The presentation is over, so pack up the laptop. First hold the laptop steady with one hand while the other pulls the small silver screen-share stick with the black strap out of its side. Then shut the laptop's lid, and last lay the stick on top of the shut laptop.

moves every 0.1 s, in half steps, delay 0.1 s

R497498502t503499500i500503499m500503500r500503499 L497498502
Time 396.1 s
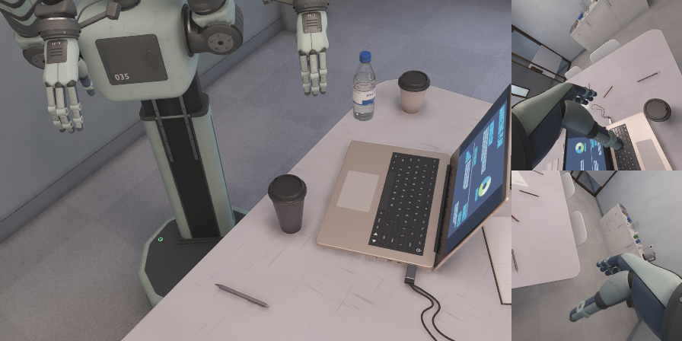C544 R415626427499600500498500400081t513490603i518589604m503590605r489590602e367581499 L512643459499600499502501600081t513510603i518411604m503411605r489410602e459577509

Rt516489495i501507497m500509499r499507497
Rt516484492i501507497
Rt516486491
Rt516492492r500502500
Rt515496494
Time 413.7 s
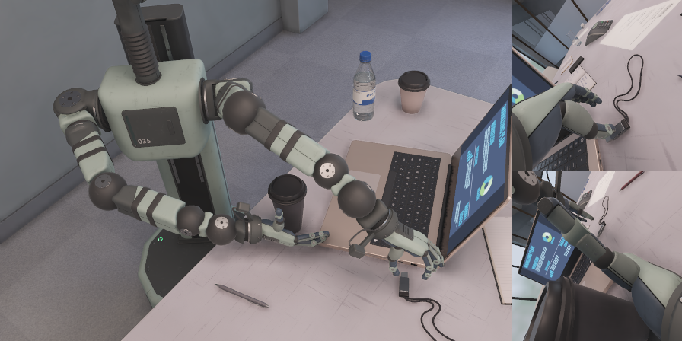C544 R508725444580484558557548434081t602501527i519596601m503598604r491596600e390712464 L555723401506599486403509522048t512490605i518432606m504426606r489404600e478663464

Rr489508496 L519404518498510481500m500498500
Rr489508496 L523404520499510480500m500501500
L529404520499510480500m500502500r500501501
L537410521498512478500m500503500
Rr489508495 L550416521497512477500m500503500r500501500
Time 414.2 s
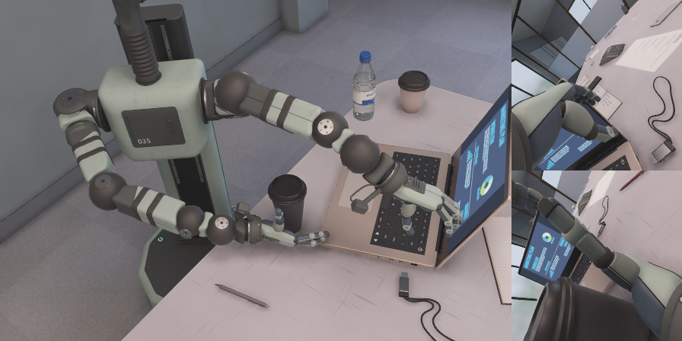C544 R508725444580484558557548434081t602501527i519596601m503598604r491597600e390712464 L563697406522596484409527531056t513494605i518427606m504424606r489409602e475655469

L563428522497512477500
L573440521498512478500
Rr489508494 L579450522497512480500
L579458519498510481500
L571478510501508489500
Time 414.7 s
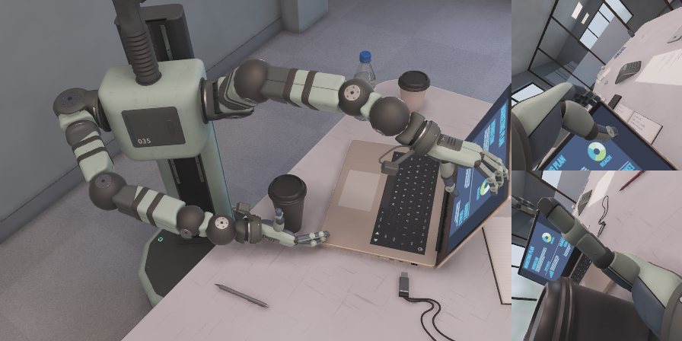C544 R508725444580484558557548434081t602501527i519596601m503598604r491596600e390712464 L583679411539589478420545540055t513494605i518427606m504426606r489410602e485652474

Rr489510494 L556508497504506499500
Rr489511495 L539532492506502508500
Rr489509495 L521544494506500511500
Rr489509496 L506544498505500509500
Rr489509495 L493536501503500508500
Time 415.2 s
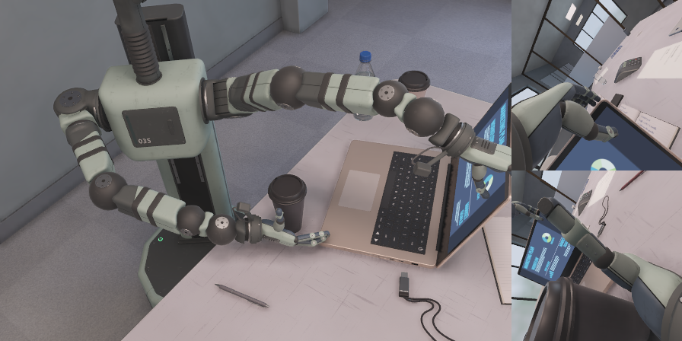C544 R508725444580485558557548434081t602501527i519596601m503598604r491597600e390712464 L595685410536591481420541544055t513494605i518427606m504426606r489410602e503660477

L484524505
L475508510500500503500
L470496511
Rr489507495 L472494510
Rr489505495 L476496509e475494491
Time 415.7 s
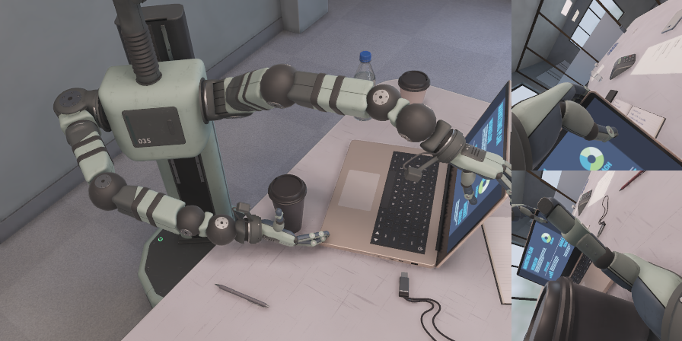C544 R508725444580484558557548434081t602501527i519596601m503598604r491597600e390712464 L590689412533593482419537544056t513494605i518425605m504426606r489410602e498658476

Rr490505495 L487498506i500504500
Rr489507495
Rr489512494 Li499505500
hold
Rr489513494 L490498503
Rr489513493 L476494509502498499500r500501500
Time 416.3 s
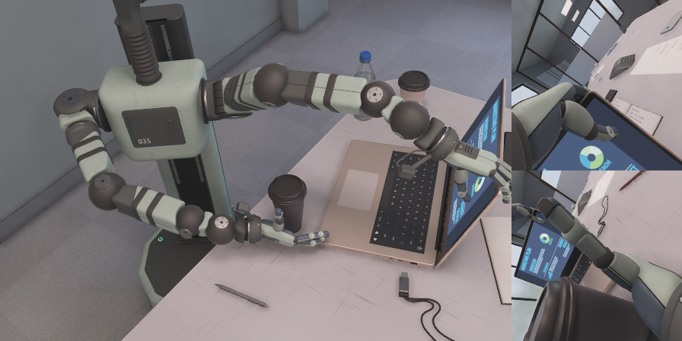C544 R508725444580485557557549434081t602501527i519596601m503598604r490594600e390712464 L588688413533593482419537544055t513494605i517426605m504426606r489410602e494656475

L460490514i500504501r500502500
Rr488513493 L445488518r500502500
L431488522500500500500i501505501r500502500
Rr488513492 L421490527i501505500r500503500
Rr488513492 L416496529i501505500r500503500
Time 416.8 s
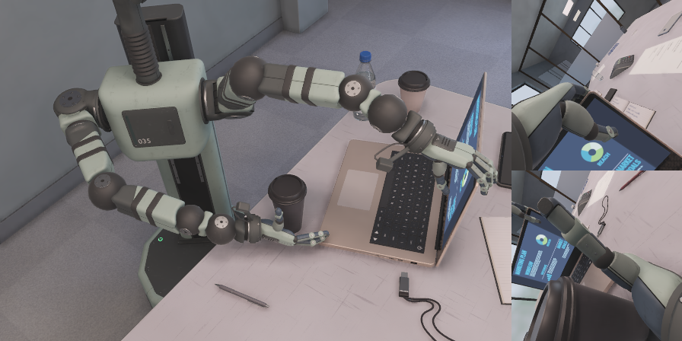C544 R507725444580485558557549434081t602501527i519596601m503598604r490597600e390712464 L577685417533593482418538543055t513494605i517426605m504426606r490413602e480650475

Rr488512492 L416502529r500503500
L416506529505500506500r500503500
Rr489510493 L420510528510500515500r500503500
Rr489509494 L423514528513500523500r500503500e459486519
Rr489509494 L426520528515500529500i500503500
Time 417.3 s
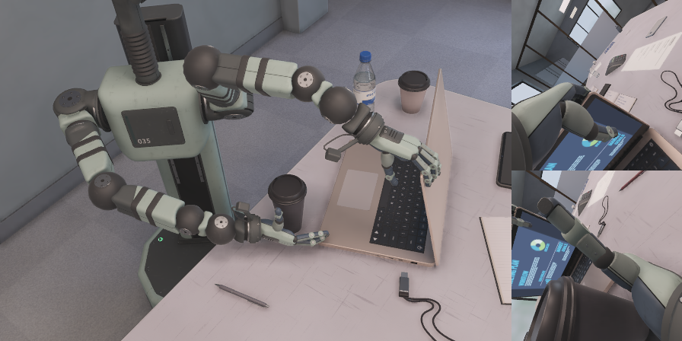C544 R507725444580485558557549434081t602501527i519596601m503598604r489597600e390712464 L555686425528595485416532544055t513494605i518428605m504426606r490417602e459644480

L430526527516500530500r500503500
L433534525516500530500
R495512497 L437542524516500530500r500503500
R493498495 L443548522516500530500r500503500
R486486486r489511493 L447554519516502530500r500503500
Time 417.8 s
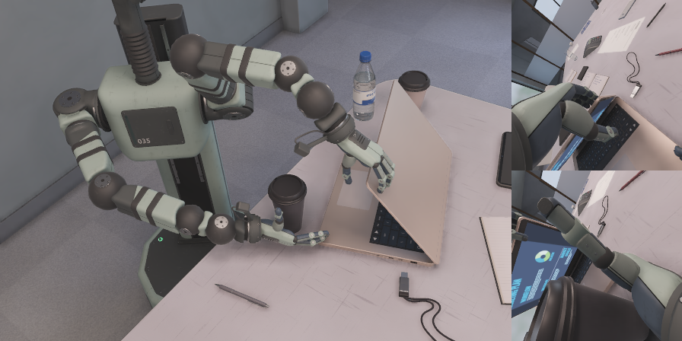C544 R507725444580485558557549434081t602501527i519596601m503598604r489597600e390712464 L535694433501600499412502547054t513494605i518428605m504426606r490421602e453640485

R470478465r492509494 L452558517516500530500i500501501r500503500
R453472453r499504498 L460560517515500529500r500503500
R443468451r507496503 L467560513514500527500i500499500
R438464457r508492505 L476558511513500526500i500499500
R433462464r506493504 L483554508513500523500i500499500e540514476
